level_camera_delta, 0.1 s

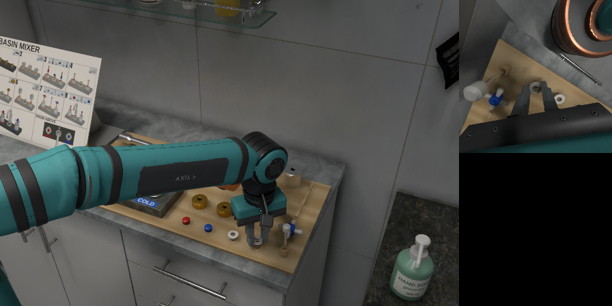R 55 744 709, 0 100 0, -94 0 -34, 23. Base. Camera 779, -1 58 81, 100 1 0

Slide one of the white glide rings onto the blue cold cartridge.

R478469514500497500478 B500500500
